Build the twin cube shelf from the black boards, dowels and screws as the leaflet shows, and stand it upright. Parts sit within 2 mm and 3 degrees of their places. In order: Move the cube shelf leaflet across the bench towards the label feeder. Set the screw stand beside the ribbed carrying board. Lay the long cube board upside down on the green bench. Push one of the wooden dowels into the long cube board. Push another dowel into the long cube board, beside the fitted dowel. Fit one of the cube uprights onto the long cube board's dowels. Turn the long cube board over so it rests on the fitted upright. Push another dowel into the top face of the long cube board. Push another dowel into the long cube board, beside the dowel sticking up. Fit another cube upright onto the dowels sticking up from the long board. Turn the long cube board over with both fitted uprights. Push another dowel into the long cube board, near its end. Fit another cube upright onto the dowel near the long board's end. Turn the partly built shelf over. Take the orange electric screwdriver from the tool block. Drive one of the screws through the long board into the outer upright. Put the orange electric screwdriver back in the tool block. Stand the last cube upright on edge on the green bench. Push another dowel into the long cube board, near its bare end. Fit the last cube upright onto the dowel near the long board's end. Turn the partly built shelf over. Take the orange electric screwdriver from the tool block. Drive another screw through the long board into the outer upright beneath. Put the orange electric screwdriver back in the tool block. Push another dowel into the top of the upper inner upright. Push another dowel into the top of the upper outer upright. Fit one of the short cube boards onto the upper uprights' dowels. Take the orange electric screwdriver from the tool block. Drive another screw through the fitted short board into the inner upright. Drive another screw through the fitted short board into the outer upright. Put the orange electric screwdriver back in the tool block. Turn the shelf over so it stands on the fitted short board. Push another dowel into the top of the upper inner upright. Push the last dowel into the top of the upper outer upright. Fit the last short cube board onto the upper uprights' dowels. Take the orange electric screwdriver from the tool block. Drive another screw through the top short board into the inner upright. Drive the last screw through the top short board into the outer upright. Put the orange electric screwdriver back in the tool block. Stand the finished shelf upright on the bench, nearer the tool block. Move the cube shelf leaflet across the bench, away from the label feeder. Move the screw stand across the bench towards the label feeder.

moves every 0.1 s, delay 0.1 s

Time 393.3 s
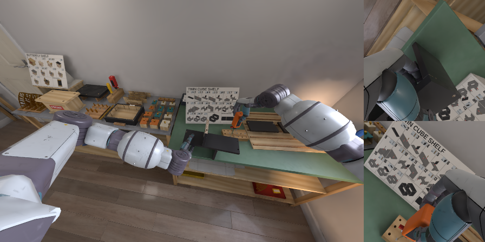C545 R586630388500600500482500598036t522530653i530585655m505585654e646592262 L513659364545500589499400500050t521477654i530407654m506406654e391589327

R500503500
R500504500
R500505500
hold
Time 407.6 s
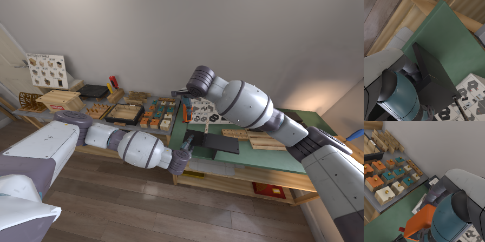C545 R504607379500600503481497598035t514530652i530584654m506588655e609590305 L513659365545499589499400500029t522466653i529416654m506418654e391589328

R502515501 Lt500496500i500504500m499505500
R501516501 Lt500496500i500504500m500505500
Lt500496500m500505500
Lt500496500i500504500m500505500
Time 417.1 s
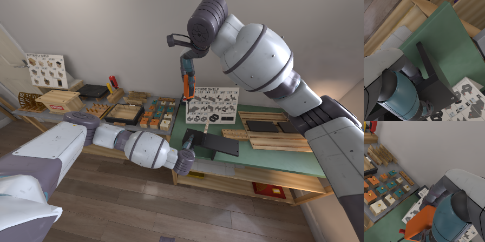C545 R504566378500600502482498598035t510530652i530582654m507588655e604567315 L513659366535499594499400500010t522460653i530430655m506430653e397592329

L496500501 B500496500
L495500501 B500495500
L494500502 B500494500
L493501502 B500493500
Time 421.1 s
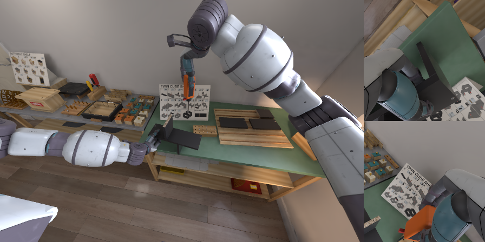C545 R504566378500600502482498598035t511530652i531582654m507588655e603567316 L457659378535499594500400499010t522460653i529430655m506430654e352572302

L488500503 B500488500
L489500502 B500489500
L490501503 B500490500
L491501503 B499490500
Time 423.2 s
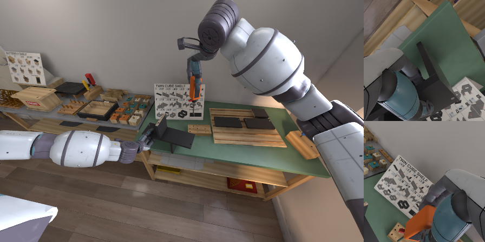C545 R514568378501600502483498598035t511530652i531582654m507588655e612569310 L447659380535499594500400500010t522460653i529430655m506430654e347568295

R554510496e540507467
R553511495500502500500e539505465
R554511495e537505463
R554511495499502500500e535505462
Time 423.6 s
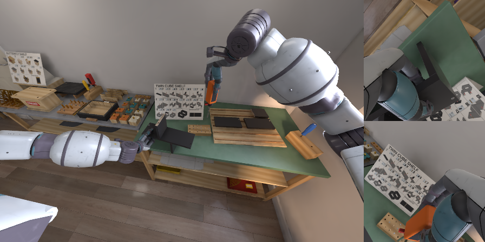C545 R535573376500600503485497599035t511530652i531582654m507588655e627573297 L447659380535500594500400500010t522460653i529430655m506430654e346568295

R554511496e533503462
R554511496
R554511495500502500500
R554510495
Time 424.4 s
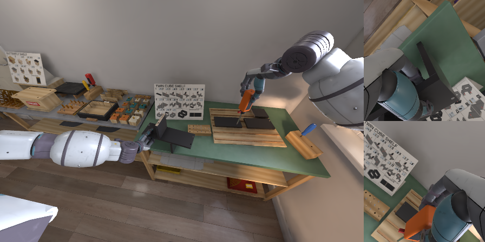C545 R579583372501600502490498599035t511530652i531582654m507588655e651575265 L447659380535500594500400500010t522460653i529430655m506430654e346569295

R553511495500502500500e519491461
R554511495
R553510496
R554512496500502500500
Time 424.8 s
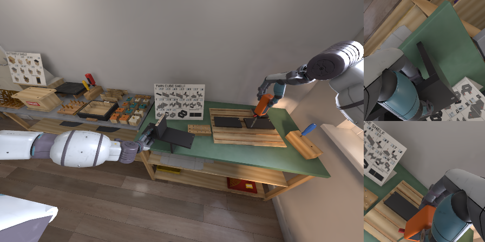C545 R601587370500600502492498600035t511530652i531582654m507588655e659572249 L447659380535500594500400500010t522460653i529430655m506429654e346568295

R554511495
R554510495501502499500
R554511495501502499500
R553511495
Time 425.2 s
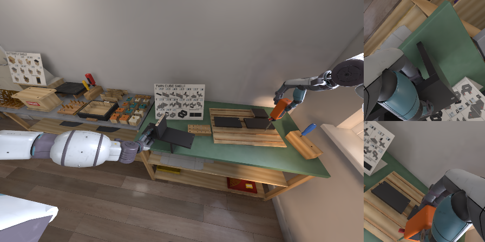C545 R624592368500600503494497600035t511530652i531582654m507588655e663569237 L447659380535500594500400500010t522460653i529430655m506430654e346569295

R553511495500502500500
R553511495e505490483
R554511495500502500500
R554510496
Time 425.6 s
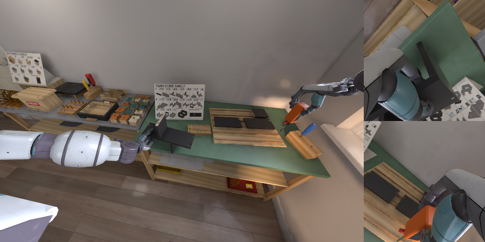C545 R646597366500600503496497600035t511530652i531582654m507588655e665566228 L447659380535500594500400500010t522460653i529430655m506430654e346569295

R554510496500502499500
R553511495500502499500
R553511495
R553510495501502500500
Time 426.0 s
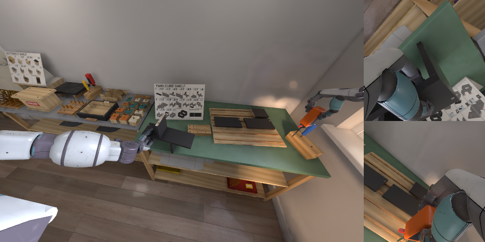C545 R671603364500600503499497600035t511530652i531582654m507588655e666565224 L447659380535500594500400500010t522460653i529430655m506430654e346568295

R553510496
R553511495500502499500
R552512496e498503510
R549513496500502499500e498503511
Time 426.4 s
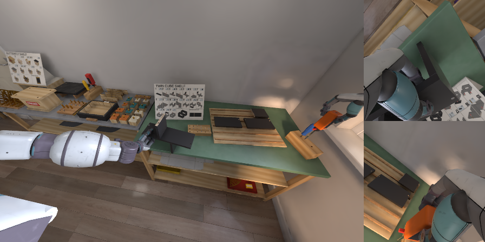C545 R690607362500600504501496600035t511530652i531582654m507588655e665566226 L447659380535500594500400500010t522460653i529430655m506430654e346568295

R540515497
R529518497
R517518498
R508515499500501499500
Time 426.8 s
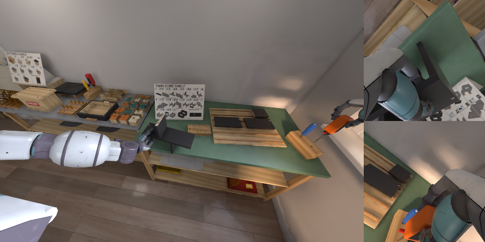C545 R707613361500600504502496600035t511530652i531582654m507588655e664568231 L447659380535500594500400500010t522460653i529430655m506430654e346568295

R501510500
R499504500
hold
hold
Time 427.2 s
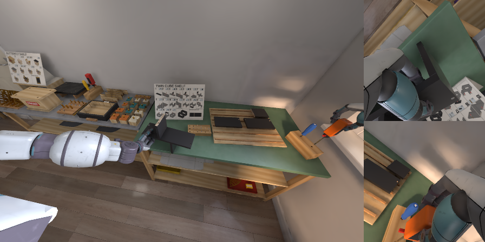C545 R710618361500600504503496600035t511530652i531582654m507588655e664570231 L447659380535500594500400500010t522460653i529430655m506430654e346568295

R500499500
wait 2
R500501500
R500504501500501499500
R499508501500502499500
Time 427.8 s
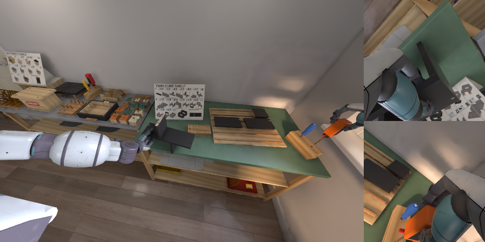C545 R710619361500600504503496600035t511530652i531582654m507588655e664570231 L447659380535500594500400500010t522460653i529430655m506430654e346568295

R499509501500503499500
R500508500
R500506500
R500506500
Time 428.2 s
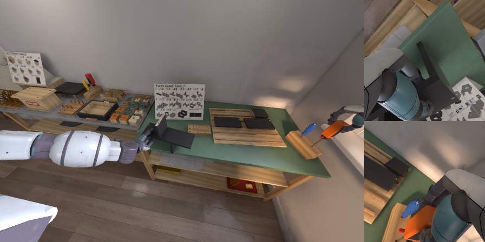C545 R710623361502600503506497600035t511530652i531582654m507588655e663571231 L447659380535500594500400500010t522460653i529430655m506430654e346568295

R499506500
R500505500 Lt502484495m500505497
R500503500
R500502500
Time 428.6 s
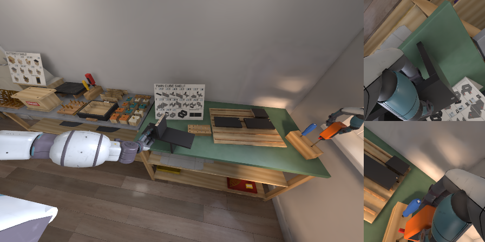C545 R710625361502600504506496600035t511530652i531582654m507588655e663572231 L447659380535500594500400500010t522460653i529430655m506430654e346568295

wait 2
R500504500
R500509500
R500518499
R500527499t510539487m499482494
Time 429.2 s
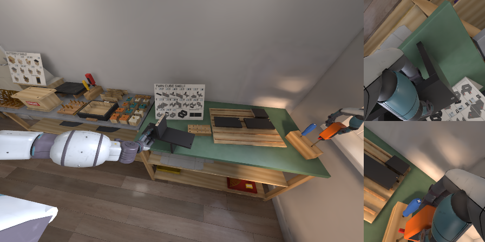C545 R710626362502600504506496600035t510530652i531582654m507588655e663573231 L447659380535499594500400500010t522460653i529430655m506429653e347569296

R500536500t515540487
R502525503
R501511501
R498506500t508541486i498477492
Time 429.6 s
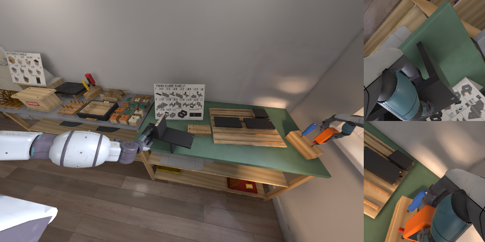C545 R709637361501600503506497600036t516529652i531583654m506587655e661576231 L446659379535500594500400500010t522461653i529431655m506430653e345568295

R498503500
Rt505541486m500485495
hold
hold
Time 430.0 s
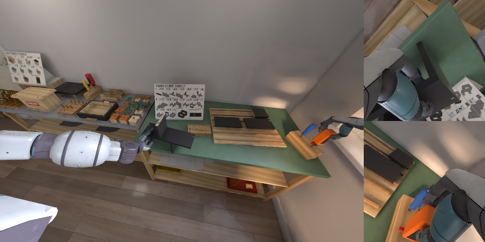C545 R710639361502600503506497600036t516529653i530583654m506586655e662577232 L447659380535499594500400500010t522460653i529430655m506430653e347569295

Rt505541486
hold
R500501500t503531491i500482494m501488496
Rt501511498i500494499m500496499
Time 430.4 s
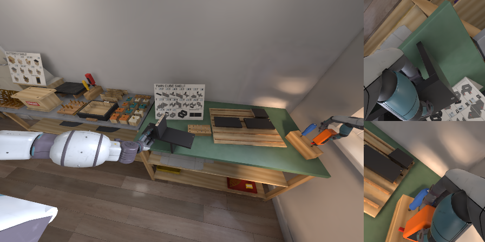C545 R710639361502600503506497600036t515529652i530583654m506586655e662577232 L447659380535499594500400500010t522460653i529430655m506430653e346569295

Rt501500500i500501500m499500500
Rt501499500m499500500
Ri500501500m500501500
Rt501500500i500501500
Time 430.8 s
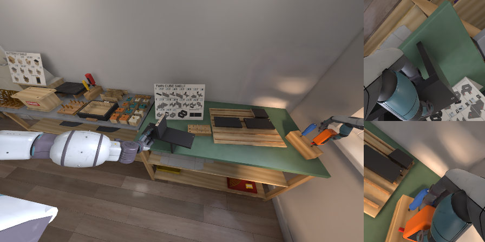C545 R710639361502600503506497600040t514527653i530585654m505588655e662578232 L447659380535499594500400500010t522460653i529430655m506430653e347569295

R500501500t501498500i500503500m500503500
Rt503494500i500507500m500506499
Rt505491500i500511500m500509499
Rt505491500i500512500m500510499
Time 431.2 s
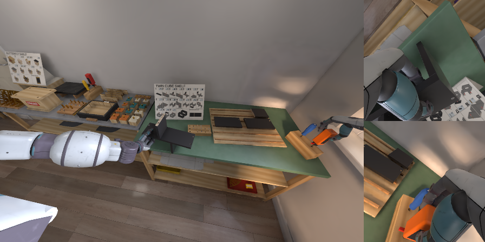C545 R710640361502600503506496600048t517523653i530590654m506592655e662578232 L447659380535500594500400500010t522460653i529430655m506430653e346568295

Rt503492501i500511500m500510500
Rt502491501i500511500m500510500
Rt501490500i500511500m500510500
Rt501490500i500511500m500511500
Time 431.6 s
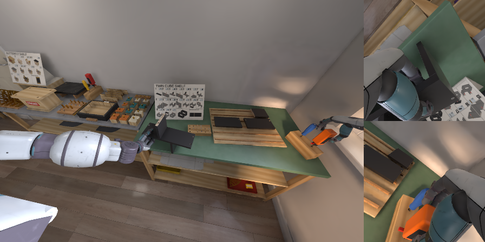C545 R710639361502600503506496600073t521512653i530604655m506605655e662578232 L447659380535499594500400500010t522460653i529430655m506430653e346568295

Rt500489500i500511500m500511500
Rt500489500i500511500m500511500
Rt500489500i500511500m500511500
Rt500489500i499507501m500511500
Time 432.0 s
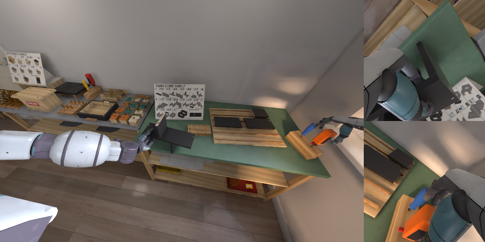C545 R710639361502600504506496600100t521498653i530619655m505619655e662578232 L447659380535499594500400500010t522460653i529430655m506430653e346569295

Ri500506500m500507500
Ri500506499
Ri501507498
Ri501507498
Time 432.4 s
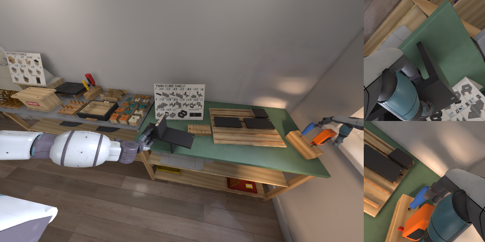C545 R710639361502600503506496600116t521489653i529623656m505627655e662578232 L447659380535499594500400500010t522460653i529430655m506430653e346569295

Ri501508498
R499498502i501508497
R499494502i501508497
R500487501e502492500
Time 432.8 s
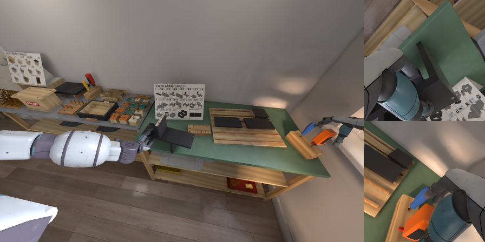C545 R710638361502600503506496600117t521489653i530625655m505627655e662577232 L447659380535499594500400500010t522460653i529430655m506430653e346568295

R500480501i500508497e503489499
R500471501i500505498
R497469502i500501500
R492470507
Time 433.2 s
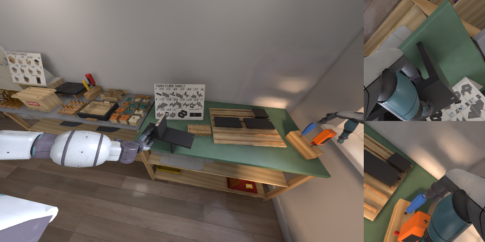C545 R710630362502600503506496600118t521489653i530627655m505627655e663574231 L447659380535499594500400500010t522460653i529430655m506429653e347569295

R486478513i500501500
R478492522
R472503529499500501500i500499500
R467514533
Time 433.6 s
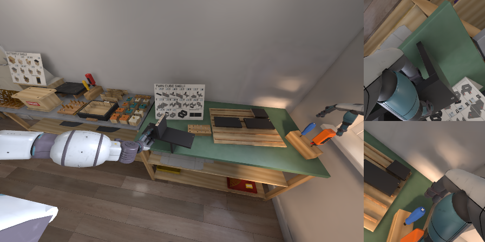C545 R703623368502600503506496600117t521489653i530626655m505627655e663572234 L447659380535499594500400500010t522460653i529430655m506429653e347569296

R467518533
R466522532
R466524532
R467526533e487513525
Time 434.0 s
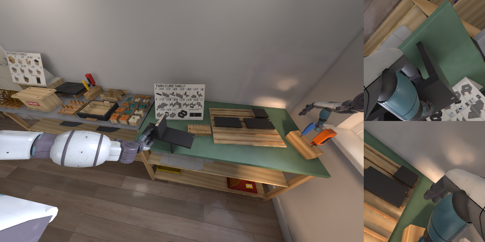C545 R689631381501600502506498600115t521489653i530622656m505627655e659578244 L447659380535500594500400500010t522460653i529430655m506429653e346569295

R467528532
R468527531500501500500
R469529530
R469529530
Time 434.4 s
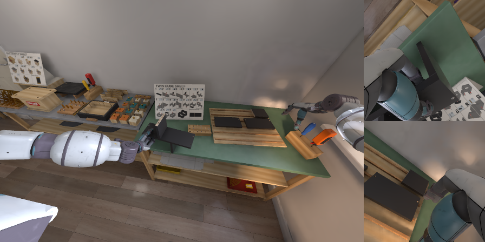C545 R676642394500600502507498600115t521489653i530622656m505627655e653584255 L447659380535500594500400500010t522460653i529430655m506429653e347569295

R468529531500500499500
R467528532
R468527532 Lt502484495i500507497m500504498
R470526529
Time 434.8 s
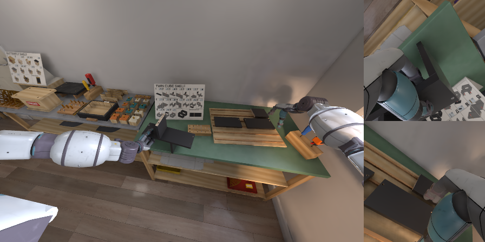C545 R663654407500600501507498600115t521489653i530622656m505627655e644591268 L447659380535500594500400500010t522460653i529430655m506429653e346569295

R474522525
R481514518
R488509511
R494504505500500500500
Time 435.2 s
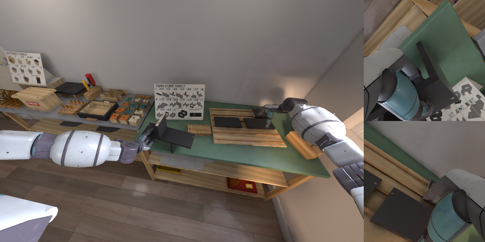C545 R653661416501600501507498600115t521489653i530622656m505627655e635595278 L447659380535499594500400500010t522460653i530430654m506429653e347569295

hold
hold
hold
hold
hold
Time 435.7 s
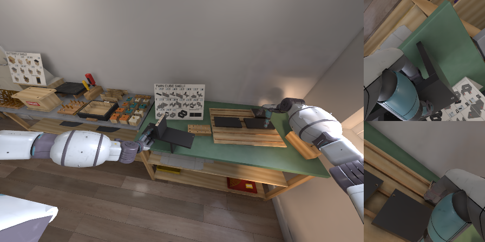C545 R652662417500600501507499600115t521489653i530622656m505627655e633595279 L447659380535499594500400500010t522460653i530430654m506429653e346569295

L499501498 B502499500
L498501496 B504499500
L498501495 B505498500
L497501495 B506498500
L496500493 B507498500
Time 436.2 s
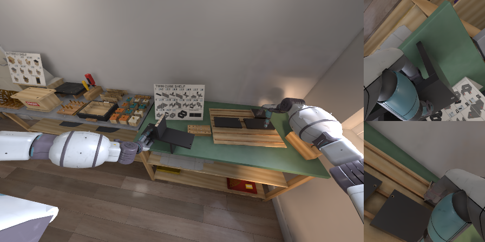C545 R652662417501600501507499600115t521489653i530622656m505627655e633595279 L446659379535499594500400500010t522460653i530430654m506429653e346568295

L496500492 B508497500
R500500501 L495501491 B510497500
L495501490 B511496500
L494501489 B512496500
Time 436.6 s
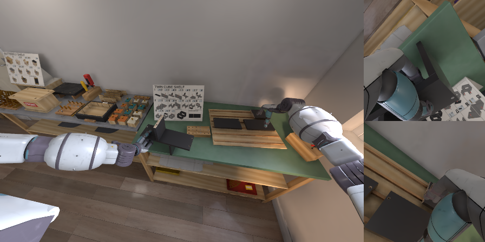C545 R653662417501600501507499600115t521489653i530622656m505627655e633595280 L445659376535499594500400500010t522460653i530429654m506429653e344568292

L494501488 B512496500
L494501487 B514496500
L493501487 B515495500
L492501486 B515495500
